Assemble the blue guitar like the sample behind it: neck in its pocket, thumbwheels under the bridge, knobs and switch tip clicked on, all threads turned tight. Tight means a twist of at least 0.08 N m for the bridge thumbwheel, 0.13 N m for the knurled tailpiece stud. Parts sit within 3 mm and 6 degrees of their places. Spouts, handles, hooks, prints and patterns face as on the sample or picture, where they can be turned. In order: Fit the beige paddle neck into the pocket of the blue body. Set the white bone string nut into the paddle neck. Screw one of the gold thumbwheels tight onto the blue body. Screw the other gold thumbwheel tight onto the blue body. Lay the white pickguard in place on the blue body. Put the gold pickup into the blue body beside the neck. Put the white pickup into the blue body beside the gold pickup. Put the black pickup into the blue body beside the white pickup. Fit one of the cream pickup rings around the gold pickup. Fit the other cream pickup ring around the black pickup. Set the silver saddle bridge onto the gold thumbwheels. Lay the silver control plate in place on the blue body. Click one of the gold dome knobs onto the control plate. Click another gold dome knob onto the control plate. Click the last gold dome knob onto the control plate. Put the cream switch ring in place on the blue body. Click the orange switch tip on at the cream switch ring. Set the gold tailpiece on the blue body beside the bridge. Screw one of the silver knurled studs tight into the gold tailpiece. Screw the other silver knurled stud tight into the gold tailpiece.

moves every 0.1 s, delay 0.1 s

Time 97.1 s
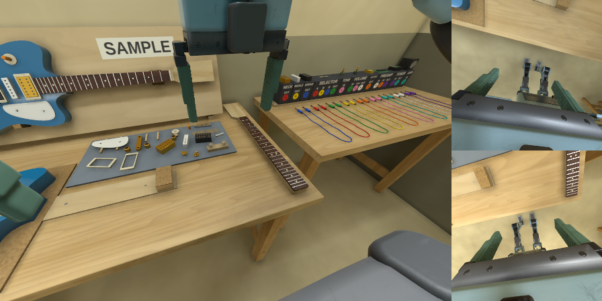C541 R503529306500600500595500531110e577498304 L446531261500600500595500531110e383503228 E482541

hold
R500497499e496509508 L500497500e500504507
R500489499501500500500e489519518 L501489499e500506516
R500481500e484517519 L501482499e501503519
R500477501e489501509 L500478500e503498517
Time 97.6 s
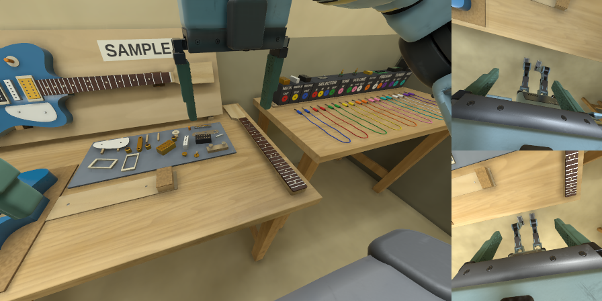C541 R503528307500600501595500531110e574505309 L446530262500600501595500531110e382507232 E482541

R500478500e496487501 L500478500e503496514
R500484500e500483498 L500484500e502492507
Re501491499 L500493501e500494502
R500501502499500500500
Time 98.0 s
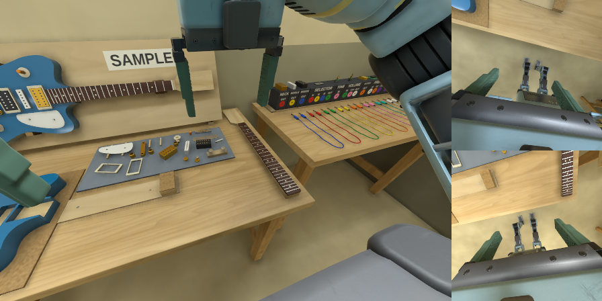C540 R502529310500600501595500531110e571511313 L445531264500600501595500531110e382514241 E482541

hold
R500499500
hold
hold
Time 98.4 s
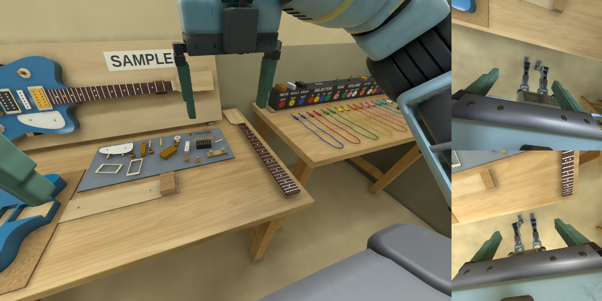C541 R502529310500600500595500531110e571511313 L445532265500600500595500531110e382514241 E482541

B506501503
B519505510
B534509518
B544512523
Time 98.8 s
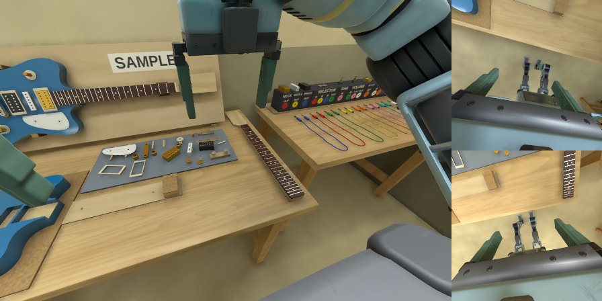C540 R501529310499600501595501532110e571511313 L445531265499600501595501532110e383514241 E482541

B547513525
B542512523
B530508516
B513503507
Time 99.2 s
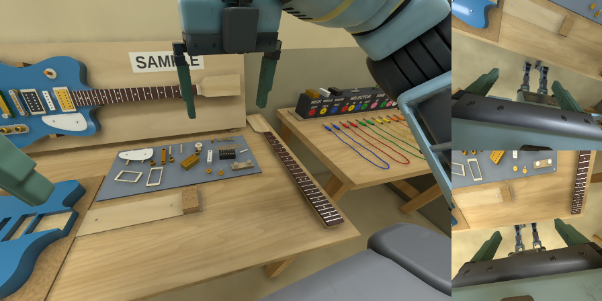C541 R502530310500600500595500531110e573511311 L445532265500600500595500531110e384514239 E482541

L503499496
hold
hold
hold
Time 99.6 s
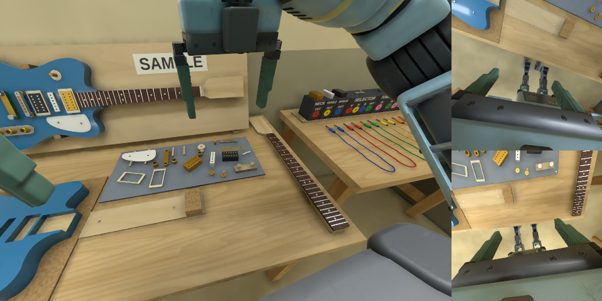C540 R502529310499600500595500531110e570511314 L445532265499600501595500531110e382514242 E482541

hold
hold
hold
hold
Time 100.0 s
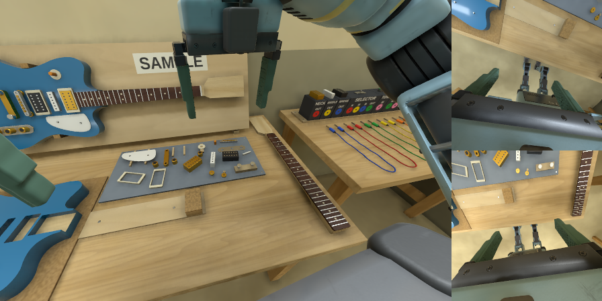C541 R502529310500600500595500531110e571511313 L445532265500600500595500531110e382514241 E482541

hold
E500499
E500490
E500471
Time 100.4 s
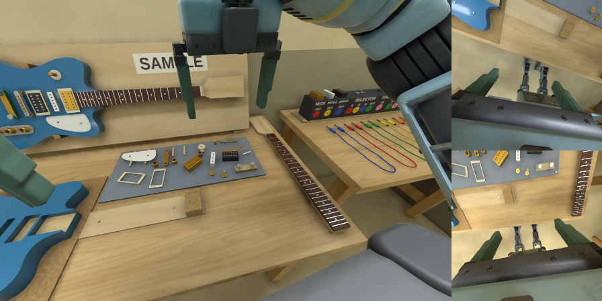C540 R502529310500600500595500531110e571511313 L445532265500600500595500531110e382514241 E482541

E500445
E500417
E500390
E500367
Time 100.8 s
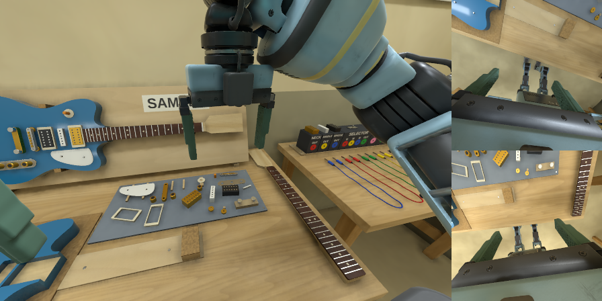C526 R502535308500600500595500531110e571516312 L445537263500600500595500531110e382519239 E482526

E538386
E593429
E640469
E626526
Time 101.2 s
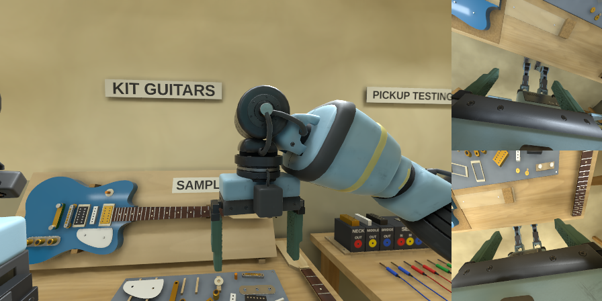C501 R519544307500600500599500510110e587526296 L454546275500600501599500510110e387529265 E494501

E579583
E535621
E511630
E503617
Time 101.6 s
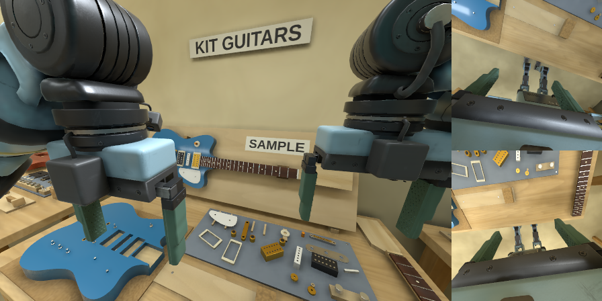C520 R545537296500600501597500475110e605519261 L473539288500600501597500475110e407522302 E515520

E501595
E501567
E500538
hold
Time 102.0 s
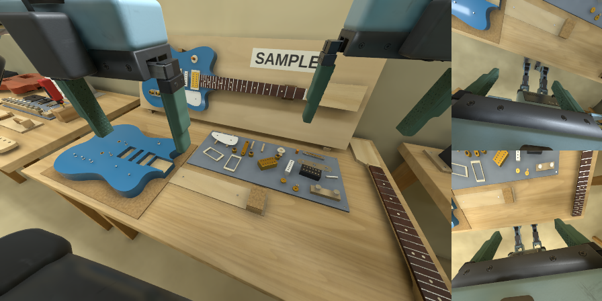C543 R545529298500600501597500474110e605510263 L473531291500600501597500475110e408513305 E515543

hold
hold
hold
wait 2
R507505501500500500460e506499495 L497505505500502500460e494500497
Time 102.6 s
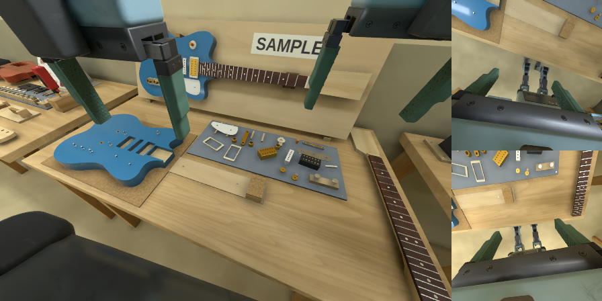C545 R545528298500600501597500475110e605510263 L473531291500600501597500475110e407513305 E515545

R515513504500500500460e513498488 L494511512500504500460e486502495
R527523507500501500460e522497478 L489520523500508500460e477505492
R539532509500502500468e528502475 L484528533500511500460e471508488
R546538511e530515478 L481534539500513500460e471511488
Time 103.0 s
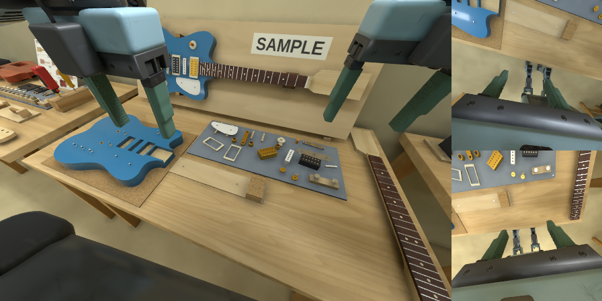C545 R554535300500600501596500473073e610509258 L469537298500600500594500466067e402514303 E515545

R549540512500501500500e529525483 L480536542501514500460e476519493
R550541512499502500500e526528484 L479537543501515500460e481526498
R550541513500502500500e523526484 L479537543500515500469e485528499
R550542512500502500500e520525484 L479538543500515500500e488526499
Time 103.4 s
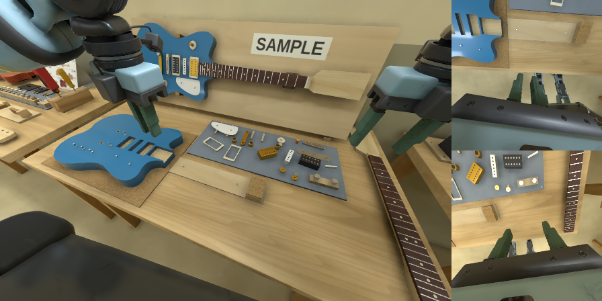C545 R575553306499600500596500471062e623518250 L460553316500600500585500447009e391522300 E515545

R549540512 L479537542501515500500e490521498
R549541512500502499500 L479537542501515500500
R550541512500502499500 L479537542501515500500
R549541512500502500500 L479538542500515501500
